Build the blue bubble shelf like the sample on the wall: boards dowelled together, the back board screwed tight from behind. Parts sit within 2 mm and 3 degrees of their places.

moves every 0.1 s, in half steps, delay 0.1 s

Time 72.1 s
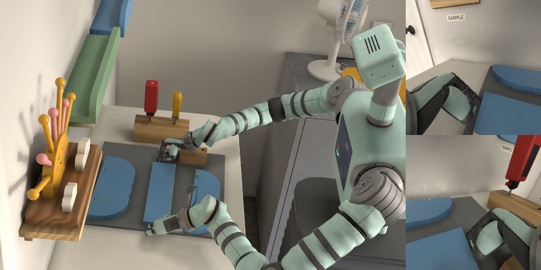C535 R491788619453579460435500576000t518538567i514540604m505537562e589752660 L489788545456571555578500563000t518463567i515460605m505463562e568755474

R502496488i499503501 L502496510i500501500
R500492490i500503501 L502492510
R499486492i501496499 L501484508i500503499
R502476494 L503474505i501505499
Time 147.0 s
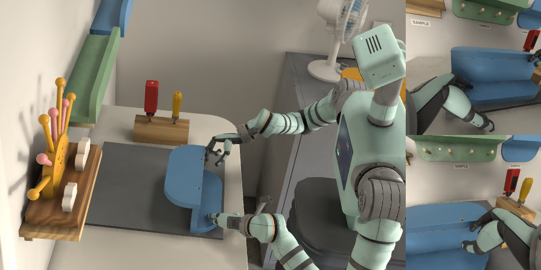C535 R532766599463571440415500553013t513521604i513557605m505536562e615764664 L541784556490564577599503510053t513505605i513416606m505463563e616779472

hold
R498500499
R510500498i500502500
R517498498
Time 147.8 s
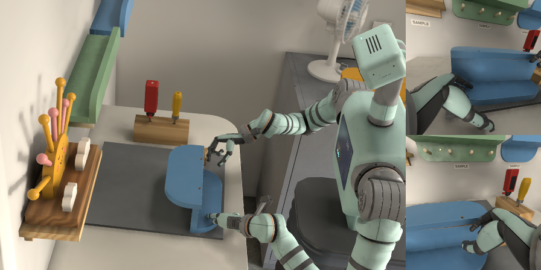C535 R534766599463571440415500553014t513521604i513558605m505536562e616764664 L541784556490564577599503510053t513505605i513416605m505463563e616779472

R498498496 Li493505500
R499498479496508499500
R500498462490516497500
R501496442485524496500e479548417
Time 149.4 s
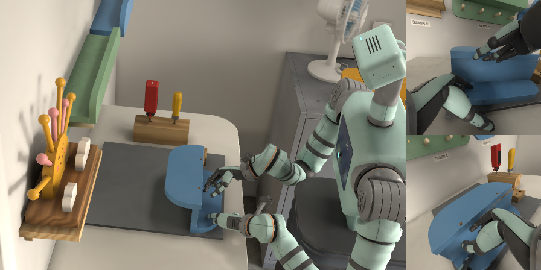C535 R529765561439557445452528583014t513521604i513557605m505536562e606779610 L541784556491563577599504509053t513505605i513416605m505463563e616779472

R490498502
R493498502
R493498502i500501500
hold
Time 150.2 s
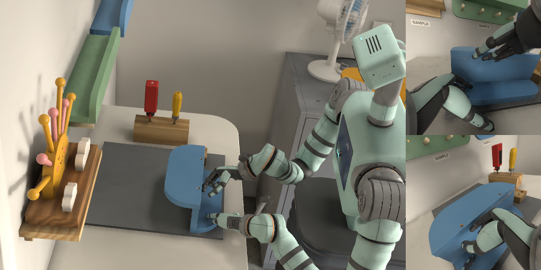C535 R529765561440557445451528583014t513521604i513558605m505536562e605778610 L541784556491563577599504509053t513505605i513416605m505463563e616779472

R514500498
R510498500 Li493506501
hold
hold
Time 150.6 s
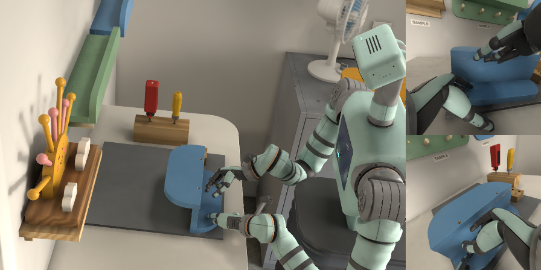C535 R531765561440557445451528583014t513521604i513558605m505536562e607779610 L541784556491563577599504509053t513505605i513416606m505463563e616779472

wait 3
Li493505499
R497500500
Li494505499
Li494504499
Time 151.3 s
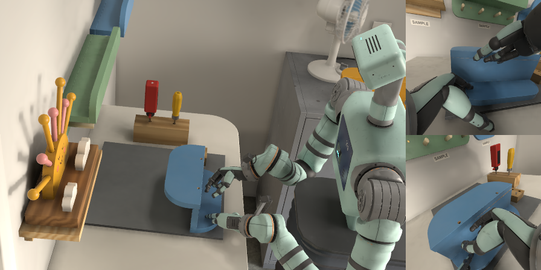C535 R530765561440557445451528583014t513521604i513558605m505536562e607779610 L540784556491564577600503509052t513505605i513418606m505463563e616779472

Li494503498
Li493502497
R500490503t500494500i500506500e490498502 Li493500497
R500476503t500488500i500512500e480494502 Li493498496
R499462502t500483500i500516500e471490497 Li492497496
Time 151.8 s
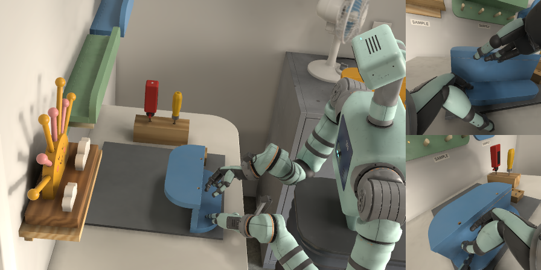C535 R531763561440557445451528583021t513516604i513563605m505536562e605778610 L541784556491564577600503509052t513505605i513417606m505463563e616779472

R497452503t500484500i500516500e462484493 Li492496495
R489440517506494499500t500489500e454480497 Li492495495
R477430538512486497500e446474500 Li492494494
R467432558519480495500e447472506 Li492493494
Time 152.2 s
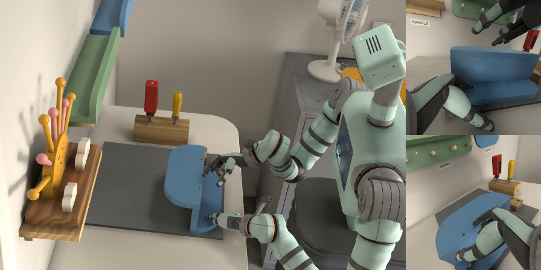C535 R529750565443561444447525581044t513501605i513578605m505536562e595774609 L541784556491564577600503509053t513505605i513415605m505463563e616779472

R459446570523476493500e451474517 Li492492494
R457456576523476493500e452472531 Li491492493
R456458577525476494500e451468542 Li491492493
R457458576525474494500e450462550 Li491493493
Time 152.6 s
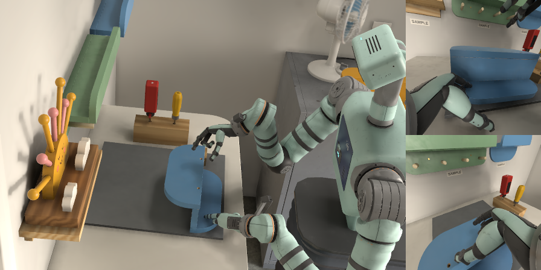C535 R520740582457573447434514573045t513500605i513579605m505536562e584767615 L541785556491564577600503509055t513505605i512411604m505463563e616779472

R458460574525474494500e448452574 Li492494494
R457460576525474494500e449438602 Li492495494
R457458576523474493500e459436593 Li492496494
R459460577523474493500 Li492496495
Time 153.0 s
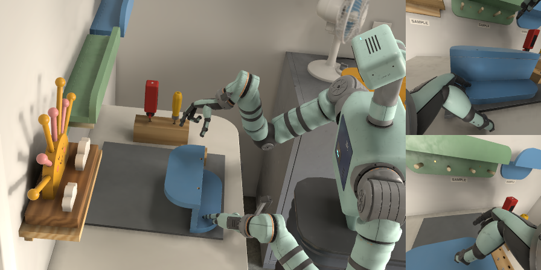C535 R511732599471584454420505560045t513500605i513579605m505536562e573755633 L541785556491564577600503509057t513505605i512408602m505463563e616779472

R459464577525474494500 Li493497495
R456474577524474496500 Li493497495
R453486581522476495500 Li493497495
R451496586525476494500 Li493498496
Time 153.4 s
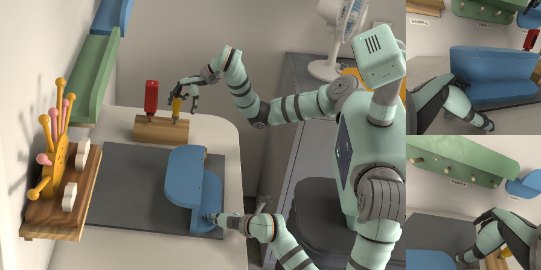C535 R501727617483592466410500543045t513500605i513579605m505536562e570745644 L541785556491564577600503509057t513505605i512408602m505463563e616779472

R452504589525474494500e494472526 Li494498496
R453506588525474494500 Li494498496
R451508586525476494500 Li494498496
R450508588525476494500 Li494498496
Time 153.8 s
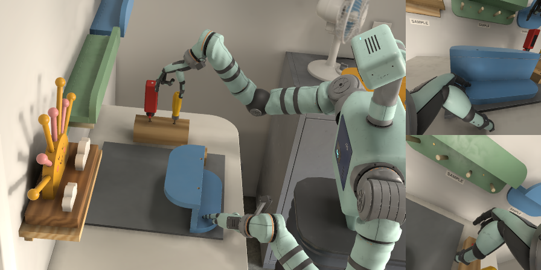C535 R491728637494598481403498524045t513500605i513579605m505536562e568737650 L541785556491564576600503509057t513505605i512408602m505463563e616779472

R451508586525474494500 Li494498496
R456508577524478496500 Li494499496
R466508562520482498500 Li495499497
R475504544514486498500 Li495499497
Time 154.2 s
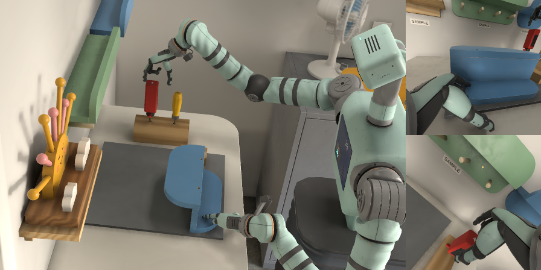C535 R482730655500600496400500507045t513500605i513579605m505536562e566726653 L541785556491564576600503509056t513505605i512409603m505463563e616779472

R482504529511492499500 Li495499497
R489502520508496499500 Li495499497
Li495499497
R498500499 Li495499497
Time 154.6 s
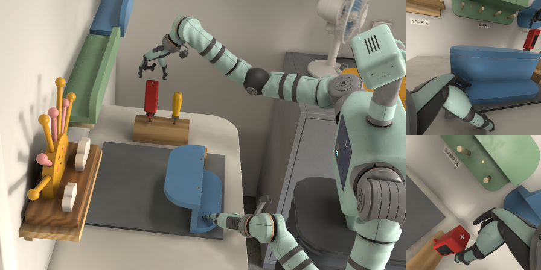C535 R479730661501600501400501502045t513500605i513579605m505536562e564722654 L541785556491564576600503509056t513505605i512409603m505463563e616779472

R500500497 Li495499497
Li495499497
Li495499497
Li495499497
R501498496 Li495499497
Li495500497
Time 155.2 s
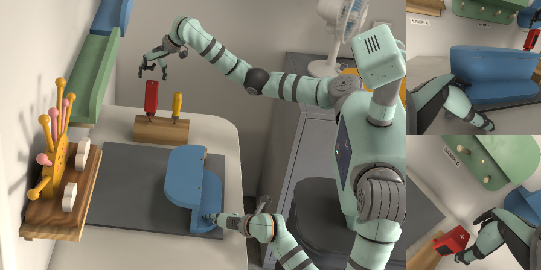C535 R479731660500600501400500502045t513500605i513579605m505536562e565723654 L541785556491564576600503510056t513505605i512409603m505463563e616779472

hold
hold
Li495503499
Li494505501
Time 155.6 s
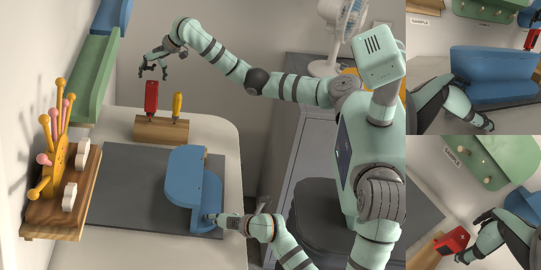C535 R479731660501600501400500502045t513500605i513579605m505536562e565723654 L540785556491564576600503509057t513505605i513407600m505463563e616779472

Rt500499500i500502500m500500504 Li495507503
Rt500496500i502505500m499504519 Li495509504
Rt500492499i504508499m498524537 Li495510504
Rt500491499i505508499m499544538 Li495512504
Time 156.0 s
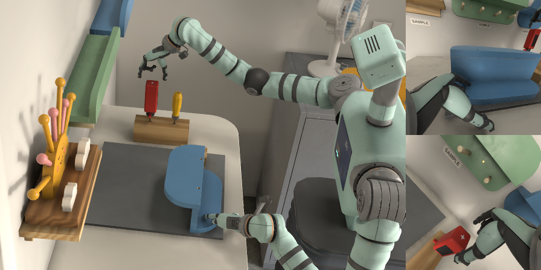C535 R479731660500600501400500502052t513496604i514583605m504539580e565723654 L540785556491564576599503510057t513505605i513408602m505463563e616779472

Rt500493499m499546525 Li495513504
Rm500535508 Li495514504
Rm500518501 Li495515503
Li496515503
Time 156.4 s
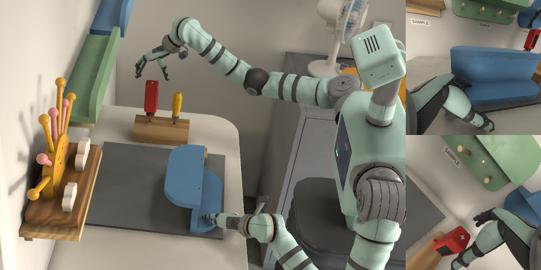C535 R479731660501600501400501502081t513490603i518589604m504587605e565723654 L540785556491564576599503510055t513505605i513411604m505463563e616779472

Rm500503500 Li496516503
Li496517503
Li496518503
R503500500t500502501i500498501m500497500 Li496519503
R503514500t500508501i500492501m500492500 Li496520503
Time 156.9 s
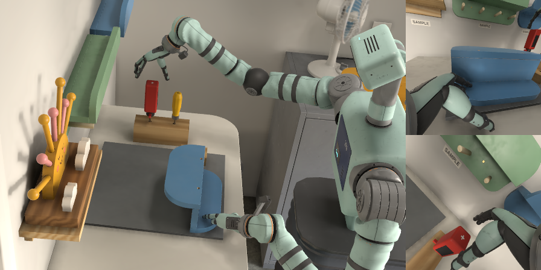C535 R479731660501600501400501502081t513490603i518589604m504589605e565723654 L540785555490564576599503510055t513505605i513412604m505463563e616779472

R503532500500498500500t500505502i500494502m500499500 Li496520502
R503550500498498499500t500514503i499492502m500495500 Li496521502
R504558501t500502501i500497500 Li496521502
R504550501t500502499i500498499 Li496521502
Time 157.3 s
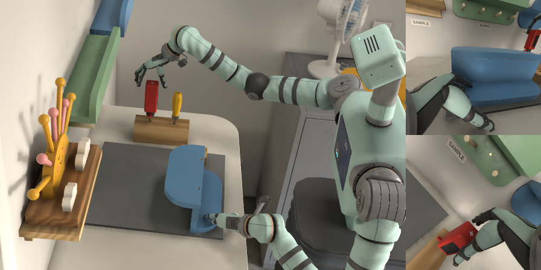C535 R479742660501600501400501502069t512500606i517580607m504583606e567729654 L540784555490564576599504510054t513505605i513414604m505463563e616779472

R503538500m500496500
R503526500498500499500t500499499i500499499m500496500 Li496521502
R503518500t500500499i500501500m500500499 Li496522502
R501508498t500514501i500490501m500495500
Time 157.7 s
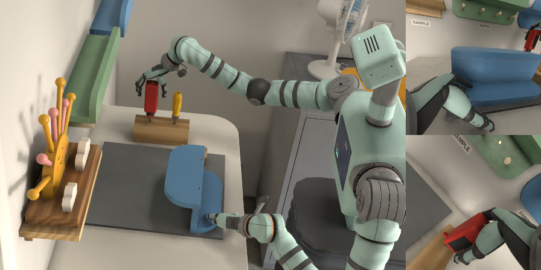C535 R480749660502600500400502502068t513498605i518579605m504579605e569733654 L540784555490564576599504510053t513505605i513415605m505463563e616779472

Rt500502500i500499500m500499500 Li496522502
Rt500509500i500493500m500496500
Rt500494499i500504499m500501500
hold
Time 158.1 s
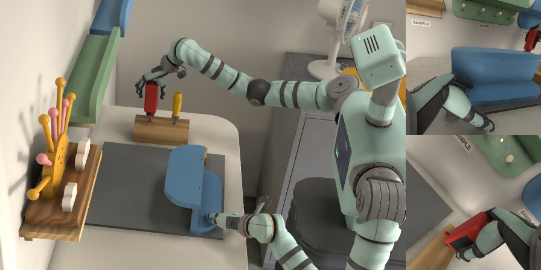C535 R479749660502600500400502502057t513506605i518574606m504577605e569733654 L540784555490564576599504510053t513505605i513416605m505463563e616779472

hold
hold
R502496501t500499500
hold
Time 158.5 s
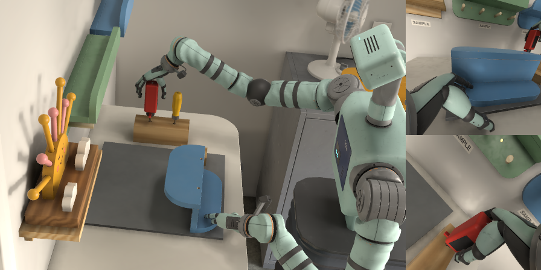C535 R479749660502600500400502502066t513500604i518578605m504578605e569733654 L540784555490564576599504510053t513505605i513417605m505463563e616779472

R503496500
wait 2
Rt500505500i500494500m500495500 Li495520502
hold
Rt500505500i500494500m500495500 Li495520501
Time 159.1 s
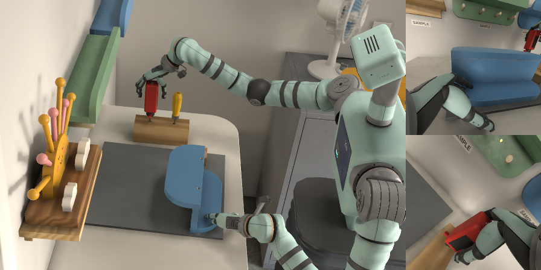C535 R480749660502600500400502502062t513502604i518576605m504577605e569733654 L540784555490564577599504510052t513505605i513417606m505463563e616779472

Rt500505500i500494500m500495500
Rt500505500i500494500m500495500
Rt500505500i500495500m500495500
Rt500505500i500495500m500495500 Li495519501
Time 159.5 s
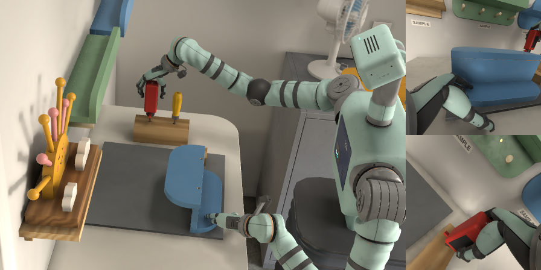C535 R480749660502600500400502502049t513508604i518568605m504570605e569733654 L540784555490564577599504510052t513505605i513418606m505463563e616779472

Rt500505500i500495500m500495500
Rt500505500i500495500m500495500 Li495518501
Rt500504500i500500501m500495500
Rt500499500i500501500m500495500
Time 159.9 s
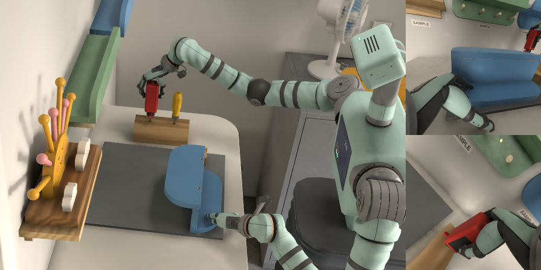C535 R480749660502600500400502502040t513512604i518564605m504565605e569733654 L540784555490564577599504510052t513505605i513418606m505463563e616779472

Rt500505499i500496499m500498499
Rt501517497i500488497m500495498
Rt502528493i499482496m500492497 Li494517501
R501492498t502530492i499481496m500491498
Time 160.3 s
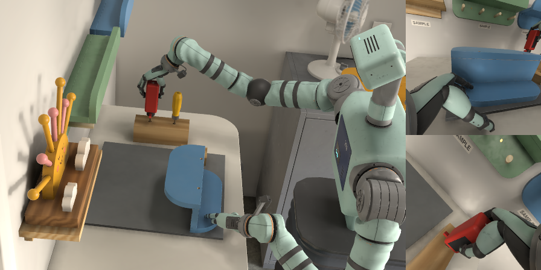C535 R480749660502600500400502502037t513514604i518563605m504564605e569733654 L540784555490564577599504510052t513505605i513418606m505463563e616779472

R501484498t502530491i499480495m500489497
R501468498
R501450498
R501434498 Li495516501
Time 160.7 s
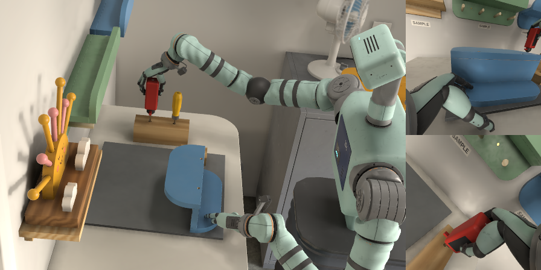C535 R479743660502600500400502502036t513515604i517563605m503563605e567730654 L540784556490564577599504510052t513505605i512417606m505463563e616779472

R501422498
R516424490 Li495516500
R542436470499502502500
R566458453500504503500
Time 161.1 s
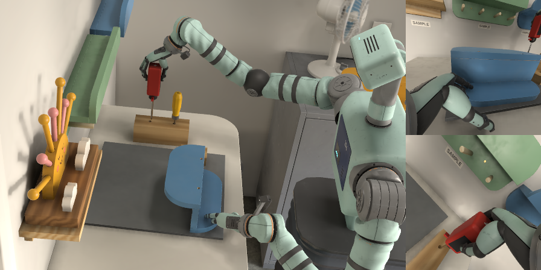C535 R483729658501600500400501502036t512515604i517563605m503563605e566725655 L540784556490564577599504510052t513505605i512417605m505463563e616779472

R581480444502504501500
R586492441500504500500 Li495516501
R586498438498506499500
R586504438
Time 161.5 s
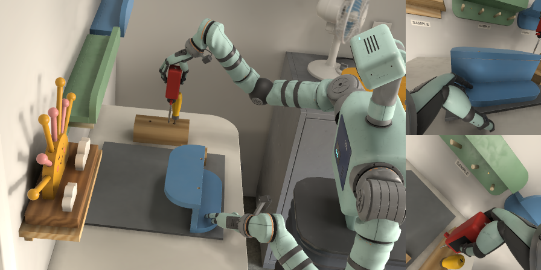C535 R501726645499600500400499506036t512515604i517563605m503563605e573735658 L540784556490564577599504510053t513505605i512417605m505463563e616779472

R584514439e545512543 Li495516502
R579522443e546504545 L504512501
R570524448
R557520458
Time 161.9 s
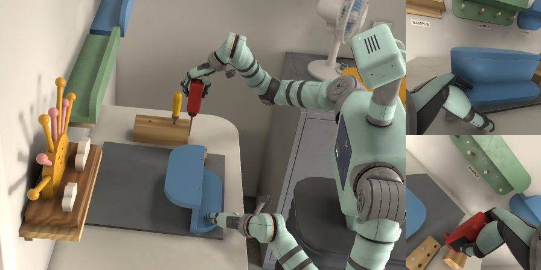C535 R518731633499600501400499507036t512515604i517563605m503563605e582737667 L540784556490564576599504510053t513505605i512417605m505463563e616778472

R545516467
R533510475
R524506483
R514502488
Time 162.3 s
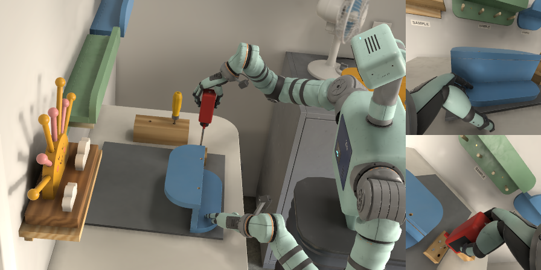C535 R526734628500600500400500507036t512515604i517563605m503563605e586737670 L540784556490564577599504510052t513505605i512417606m505463563e616779472

R508498493 Li495515501
hold
hold
hold
R500498500496500499500
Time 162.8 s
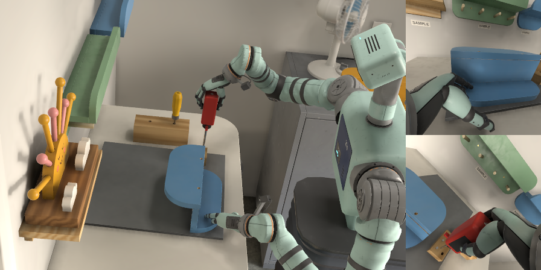C535 R527734627500600500400500507036t512515604i517563605m503563605e586736671 L540784556490564577599504510052t513505605i512417606m505463563e616779472

R497502500491500498500e500518490
Li495514501
R501502498
R501504498
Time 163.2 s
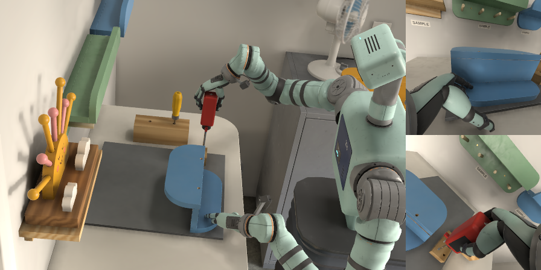C535 R526735627501600496400502506036t512515604i517563605m503563605e586739669 L540784556490564576599504510052t513505605i512417605m505463563e616779472

R501506498
R501506498
R501506498 Li495514501
R501506498
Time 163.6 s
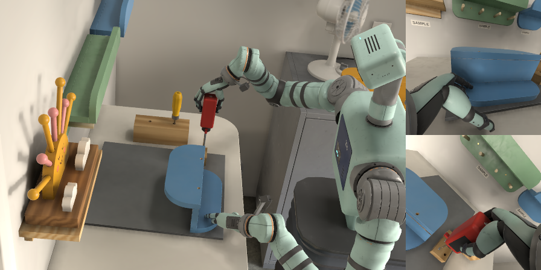C535 R526737627501600496400501506036t512515604i517563605m503563605e587741669 L540784556490564577599504510052t513505605i512417605m505463563e616779472

R500506500
R500504500 Li495514501
hold
R501496498
